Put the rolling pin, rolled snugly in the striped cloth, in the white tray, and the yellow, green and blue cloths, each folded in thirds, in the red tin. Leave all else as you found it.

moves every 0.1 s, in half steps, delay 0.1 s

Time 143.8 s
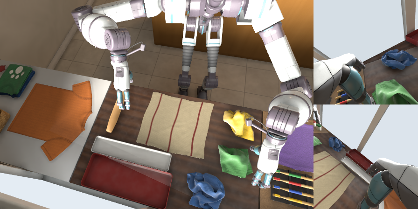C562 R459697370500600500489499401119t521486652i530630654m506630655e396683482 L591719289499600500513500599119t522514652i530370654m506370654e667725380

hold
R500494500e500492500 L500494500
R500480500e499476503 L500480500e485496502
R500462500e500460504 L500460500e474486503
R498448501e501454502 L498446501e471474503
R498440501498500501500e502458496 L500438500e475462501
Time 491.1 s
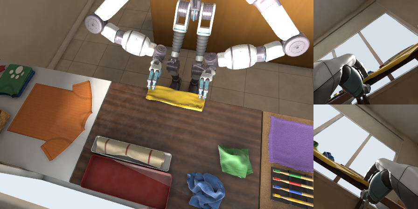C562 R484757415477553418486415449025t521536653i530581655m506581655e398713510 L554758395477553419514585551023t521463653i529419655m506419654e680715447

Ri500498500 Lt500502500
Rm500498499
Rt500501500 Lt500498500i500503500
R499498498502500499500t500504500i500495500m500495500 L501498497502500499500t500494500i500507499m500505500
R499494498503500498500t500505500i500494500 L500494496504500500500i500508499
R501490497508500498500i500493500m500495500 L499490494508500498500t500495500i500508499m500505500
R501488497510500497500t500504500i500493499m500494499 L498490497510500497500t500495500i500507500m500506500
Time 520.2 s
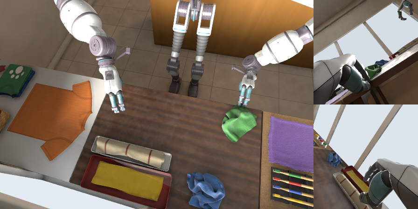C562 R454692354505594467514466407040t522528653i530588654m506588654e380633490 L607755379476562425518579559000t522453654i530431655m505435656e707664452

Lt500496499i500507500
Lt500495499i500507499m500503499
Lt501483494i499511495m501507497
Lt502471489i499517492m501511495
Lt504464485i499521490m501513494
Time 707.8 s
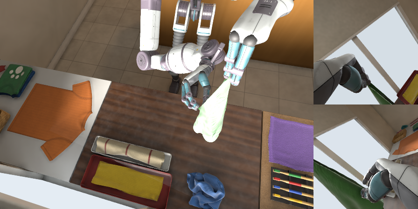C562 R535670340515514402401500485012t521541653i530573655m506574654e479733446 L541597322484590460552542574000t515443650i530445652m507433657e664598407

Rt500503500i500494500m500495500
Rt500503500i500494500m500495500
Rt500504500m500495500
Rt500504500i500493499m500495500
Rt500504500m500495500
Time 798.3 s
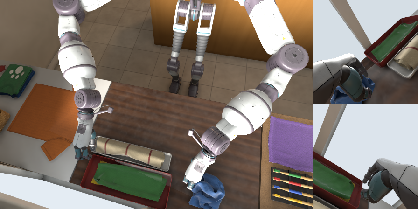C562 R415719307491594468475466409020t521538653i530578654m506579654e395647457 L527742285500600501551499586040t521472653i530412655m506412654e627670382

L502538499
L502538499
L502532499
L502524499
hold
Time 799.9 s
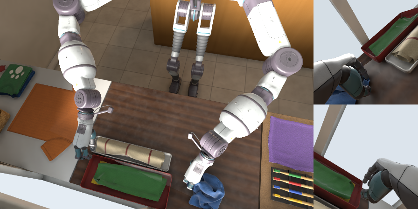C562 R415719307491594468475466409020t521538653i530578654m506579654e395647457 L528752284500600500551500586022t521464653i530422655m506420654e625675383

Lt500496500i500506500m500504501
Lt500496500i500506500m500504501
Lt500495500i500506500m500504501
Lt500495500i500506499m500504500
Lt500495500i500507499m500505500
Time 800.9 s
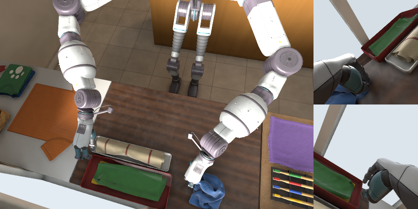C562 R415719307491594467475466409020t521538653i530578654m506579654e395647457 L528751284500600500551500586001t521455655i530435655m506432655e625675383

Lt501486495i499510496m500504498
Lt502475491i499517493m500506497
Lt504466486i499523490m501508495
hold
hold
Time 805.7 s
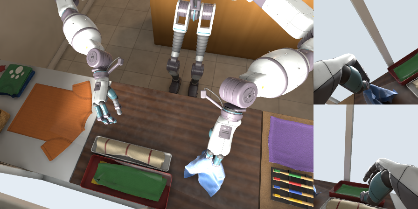C562 R450692341538577448464461415035t521530653i530586654m506586654e380651490 L540679294494598481528520594000t520452654i528435655m506436653e650648388

R542480533493504467500 L507416519496498500500e513462506
R540482530494506469500 L507416519496498500500e510464506
R539484528493506472500 L505418520494500501500e507470505
R538488526493504472500 L506422522494500501500e511472507
R540488525493504472500 L505420525494500501500e508468507
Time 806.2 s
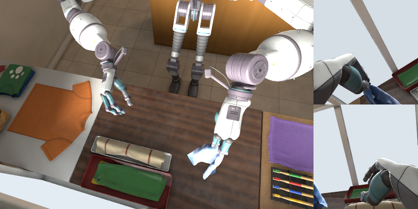C562 R462686349555559441449468420035t521530653i530586654m506586654e379661497 L542656299493597475526526593000t520452654i528435655m506436653e654638390

R542486524495504471500 L501416530495500503500e508468507
R544488523495506471500 L500414532495500503500e506468506
R544490523495506471500 L499412535494500501500e503468505
R544488523493506472500 L499410535494500501500e500466504
R544492523493504472500 L499414535494500501500e501466506
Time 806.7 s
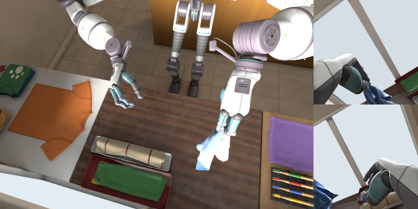C562 R472682354564543437440477423035t521530653i530586654m506586654e380668498 L542637306491595470526531592000t520452654i528435655m506436653e655632391

R545490522493504472500 L498416536494500501500e501462506
R543488519493504472500 L498414536492498502500
R542492520494504473500 L498422536494500501500
R541490518495504475500 L497424534494500501500
R537492516496504477500e525564495 L497428532494500501500
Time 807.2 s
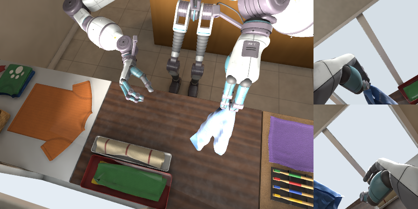C562 R483678360570521432432490427035t521530653i530586654m506586654e384682497 L542614316490593464525537589000t520453654i528435655m506436653e655622392

R534492515494504478500e531576498 L496434530
R531496514495504480500e532574500 L497440527497500502500
R528494512495504484500e529562497 L498448524497500502500
R525496511496502486500e527554498 L499458519497500502500
R518496508497502488500e523546500 L499468514496500500500
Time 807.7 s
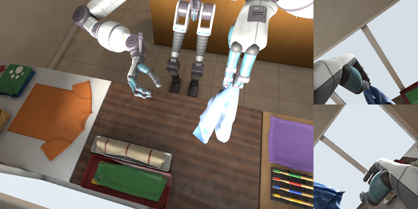C562 R490675363570509429429498429035t521530653i530586654m506586654e390695497 L541600322489591461524541588000t520453654i528436655m506436653e654616393

R509498504e516528500 L501480509
R503500501
hold
hold
hold
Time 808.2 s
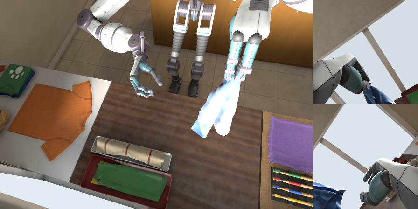C562 R492675364570505429429500430035t521530653i530586654m506586654e393701497 L541597323489591459524542587000t520453654i528436655m506437653e653615393

hold
hold
hold
hold
hold
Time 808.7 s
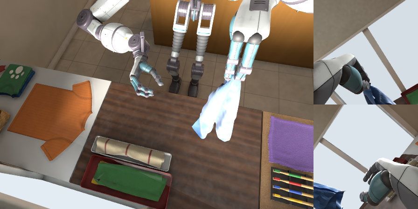C562 R492675364570505429429500430035t521530653i530586654m506586654e393701497 L541597323489591459524542587000t520453654i528436655m506437653e653615393

hold
hold
hold
hold
hold
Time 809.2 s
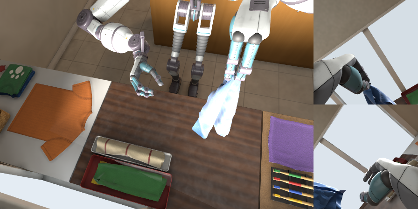C562 R492675364570505429429500430035t521530653i530586654m506586654e393701497 L541597323489591459524542587000t520453654i528436655m506437653e653615393

hold
hold
hold
hold
hold
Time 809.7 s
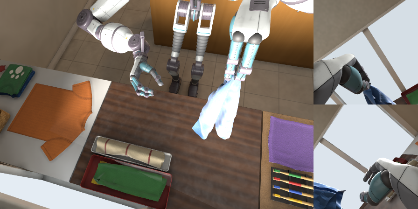C562 R492675364570505429429500430035t521530653i530586654m506586654e393701497 L541597323489591459524542587000t520453654i528436655m506437653e653615393

hold
hold
hold
hold
hold
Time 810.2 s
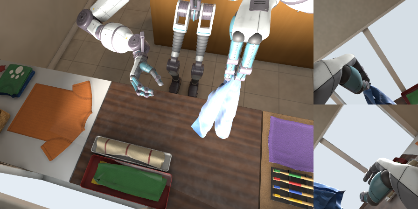C562 R492675364570505429429500430035t521530653i530586654m506586654e393701497 L541597323489591459524542587000t520453654i528436655m506437653e653615393

hold
hold
hold
hold
hold
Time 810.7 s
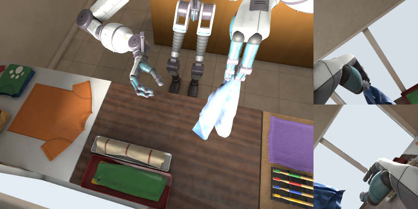C562 R492675364570505429429500430035t521530653i530586654m506586654e393701497 L541597323489591459524542587000t520453654i528436655m506437653e653615393

hold
hold
hold
hold
hold
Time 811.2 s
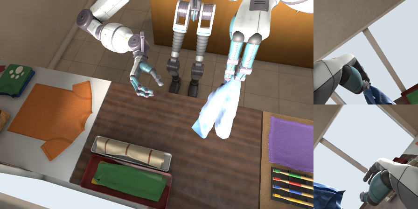C562 R492675364570505429429500430035t521530653i530586654m506586654e393701497 L541597323489591459524542587000t520453654i528436655m506437653e653615393

hold
hold
hold
hold
hold
hold
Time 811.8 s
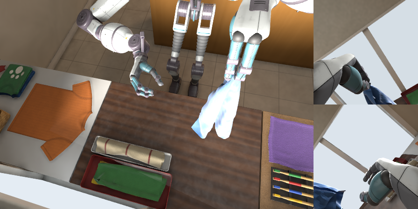C562 R492675364570505429429500430035t521530653i530586654m506586654e393701497 L541597323489591459524542587000t520453654i528436655m506437653e653615393

hold
hold
hold
hold
R503494485500496500500t500498500i500503500m500502500e509510492
R505490465499492498500e515518482
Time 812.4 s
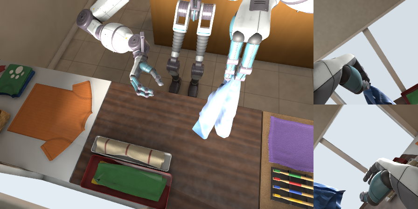C562 R492675364570505429429500430035t521530653i530586654m506586654e393701497 L541597323489591459524542587000t520453654i528436655m506437653e653615393

R505488449499486498500t500498500m500502500e514508469
R505486441499484498500e506490462
R506482439497484499500e502478455
R508480438496484498500e503472452
R511482438498484497500
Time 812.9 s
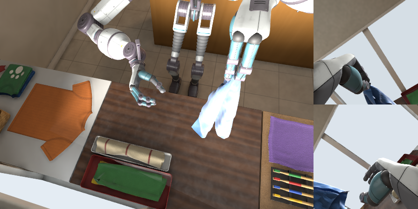C562 R494671349579503439439500421040t521528653i530588654m506588654e396700487 L541597323489591460524542587000t520453654i528436655m506437653e653615393

R512482440498484497500
R516486444499486498500
R522490446499486498500
R530490448498486497500
R535492448498486497500
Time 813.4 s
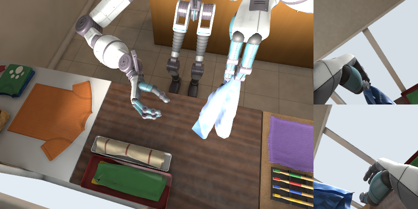C562 R499668337586500450450500414040t521528653i530589654m506588654e398695476 L541597323489591459524542587000t520453654i528436655m506437653e653614393

R537492451498486497500
R531492454498488497500e517474449
R527494463498490497500
R521494472499494498500
R512496484
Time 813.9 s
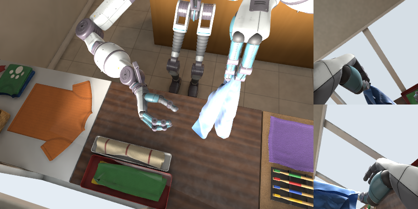C562 R507666326591496460460500409040t521528653i530589654m506588654e402690464 L541597323489591460524542587000t520453654i528436655m506437653e653615393

R503500494500498500500
hold
R498500501
hold
hold
hold
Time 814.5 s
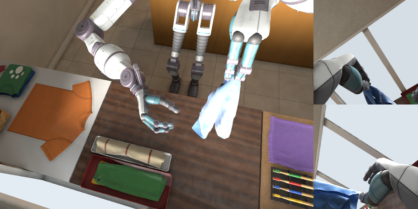C562 R508666325592496461461500408040t521528653i530589654m506588654e403689461 L541597323489591459524542587000t520453654i528436655m506437653e653615393

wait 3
R511500503498508504500t500502500i500498500m500498500
R522500506495516507500t501504500i500499500m500499500
R533502509490522510500t501511498i500494499m500496499
R535498508488526511500t500501500i500499500m500499500
R540500509486528512500t500503500i500498500m500498500
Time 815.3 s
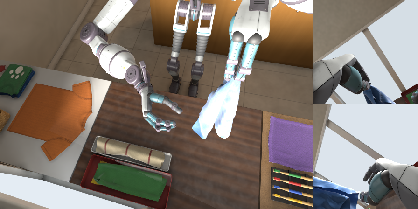C562 R511666325588499453453495412033t522533653i530586654m506586654e408697461 L541597323489591460525542587000t520453654i528436655m506437653e653615393

R542498508486528512500t500495501i500501501m500501501e569574488
R541500507486526512500e570564485
R540498502486524512500e566554483
R536500498490520510500e559542482
R535498493492514509500e549528481
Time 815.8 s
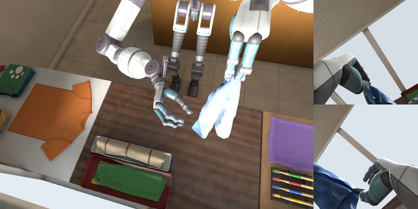C562 R520665326574502432434478428035t522531653i530586655m506586655e426716457 L541597323489591460524542587000t520453654i528436655m506437653e653615393

R531498486493510508500e541516479
R530500480493508508500e539510475
R526498473493506508500e536506475
R525498472495504507500e534504476
R520498475496504505500e527500480
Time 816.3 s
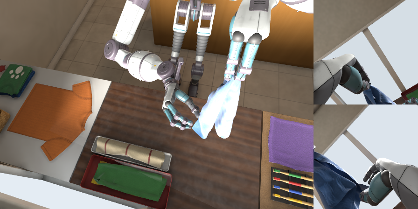C562 R527665322568503427431470434035t522531653i530586655m506586655e434718452 L541597323489591459524542587000t520453654i528436655m506437653e653615393

R517498481496504505500
R508500491
hold
hold
R500500500
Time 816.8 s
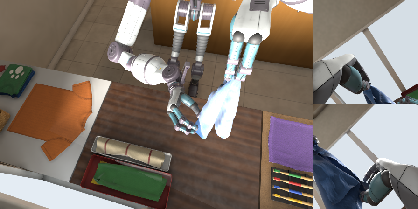C562 R530665318566504425430466437035t522531653i530586655m506586655e439718449 L541597323489591459524542587000t520453654i528436655m506437653e653614393

hold
R502500499t500503500i500496500m500496500
R503498498t500505500i500494500m500494500
R503498498i500494500m500494500
R505498497t500504500i500494500m500494500
Rt499503500i500494500m500494500
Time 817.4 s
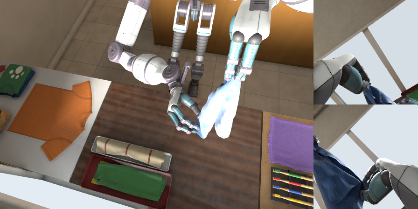C562 R531664318566504425430466437023t522536653i530579655m506579655e439718448 L541597323489591459524542587000t520453654i528436655m506437653e653614393

R503498498t499503500i500494499m500494499
Rt500504500i500494499m500494499
Rt500504500i500495500m500494500
R500500500t500504500m500495500
Rt500504500i500496500m500495500
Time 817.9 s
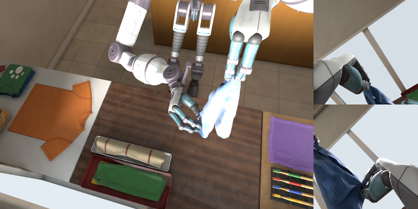C562 R531664317566504425430466437009t521541653i530571655m506570655e440718448 L541597323489591459524542587000t520453654i528436655m506437653e653614393

Rt500504500i500495500m500495500
Rt500505500i500495500m500495500
Rt500505500i500495500m500495500
Rt500505500i500494500m500495500
Rt500505500
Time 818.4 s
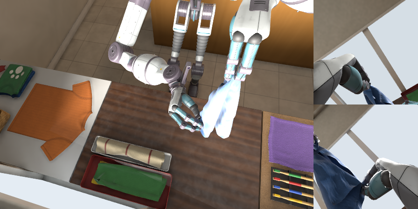C562 R531664317566504425430466437000t522546653i530565655m506563655e440718448 L541597323489591459524542587000t520453654i528436655m506437653e653614393

Rt500506500
Rt500504499
Rt501514495i499490496m501496497
Rt503525491i499482493m501492496
Rt504533486i498478490m501490494
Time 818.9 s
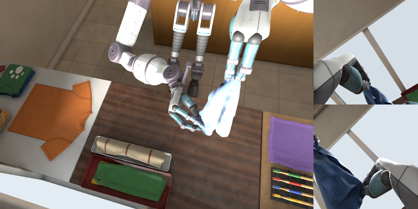C562 R531664317566504425430466437000t521547654i531561654m506560654e440718448 L541597323489591459524542587000t520453654i528436655m506437653e653614393

hold
Ri496482491
Ri497481491
Ri498480491
hold
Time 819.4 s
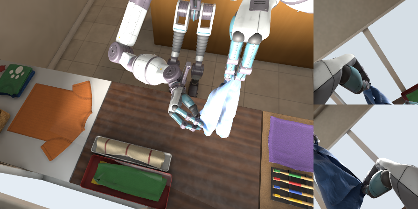C562 R531664317566504425430466437000t520549653i529562655m506560654e440718448 L541597323489591459524542587000t520453654i528436655m506437653e653614393

hold
hold
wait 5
R492494502503500505500 L502502499
R483488507507502512500 L503504498
R472482512508504518500 L504504500
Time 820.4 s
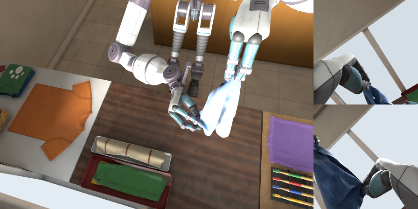C562 R531664317566505425431466436000t520549653i529561654m506560654e439717448 L541597323489591459524542587000t520453654i528436655m506437653e654615393

R470482513510504522500e439436491 L504504500
R466478513512504525500 L506506499
R466474513513504527500 L508506498
R466476513514504529500 L508508498
R465472516514504529500e445416493 L508508498
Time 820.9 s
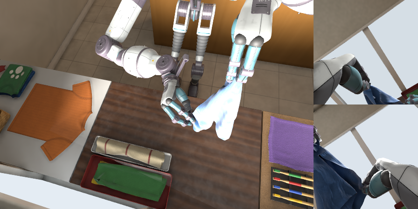C562 R523660320561523424436459436000t520549653i530561654m506560654e425702446 L543599323489591459524542587000t520453654i528436655m506437653e655616394

R465472516517504529500 L508510498
R465470516516504528500 L508510498
R467470515516504528500 L509510499
R468468516514504529500e466418497 L512514497
R465462516515504530500 L514516496
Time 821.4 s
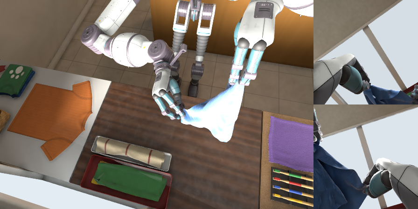C562 R514654325548548427445452432000t520550653i530561654m506560654e412679444 L545601322489591459525542587000t520453654i528436655m506437653e658618395

R466458517515504530500 L516518495
R466456517517504529500 L514520496
R467454519517504529500e482416497 L516522495e519508512
R468452516515504530500e485416497 L516524495
R471450517514504529500e491420496 L517524497
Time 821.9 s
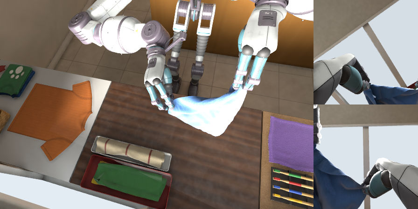C562 R504644329530567433455448427000t520550653i530561655m506560654e407659444 L549606321489591459524542587000t520453654i528436655m506437653e662620397

R474454515514504529500e498428492 L515526498
R479456512515504526500e500432493 L514526496
R483458507513504527500 L511524496
R488456507512504525500 L507520496
R488464507514504524500 L506528499
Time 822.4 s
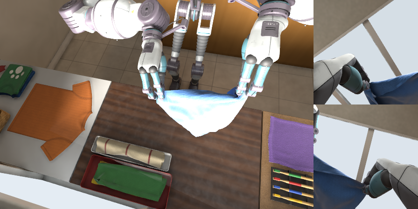C562 R498634332513578439464447423000t520550653i530562655m506561654e407645443 L552611320489591459524542587000t520453654i528436655m506437653e665623399

R490460506514504524500 L506526499
R493458504511504524500 L508524498
R496460505511504524500e520442486 L506524499
R496464505510504522500e519444489 L506524499
R495466503509504520500e517448493 L504522500
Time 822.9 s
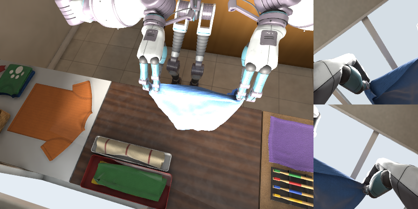C562 R495625334494585448472448419000t520550653i530562655m506561654e411632439 L554618320489591459524542587000t520453654i528436655m506437653e668627400

R497472502509502516500e513460495 L503516498
R497478502506502510500e510470497 L502512499
R497492502504500507500e507490496
L500500500
hold
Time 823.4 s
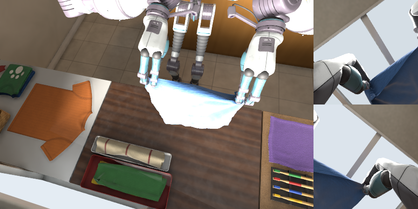C562 R494619335482587453477450416000t520550653i530562655m506561654e414623438 L554622320489591460524542587000t520453654i528436655m506437653e669629400

hold
hold
hold
hold
hold
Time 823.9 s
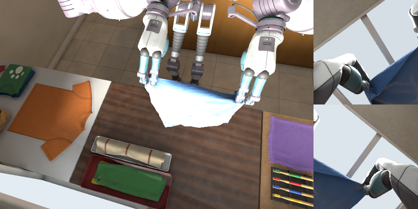C562 R494619335482587453477450416000t520550653i530562655m506561654e414623438 L554622320489591459524542587000t520453654i528436655m506437653e669629400

hold
hold
hold
hold
hold
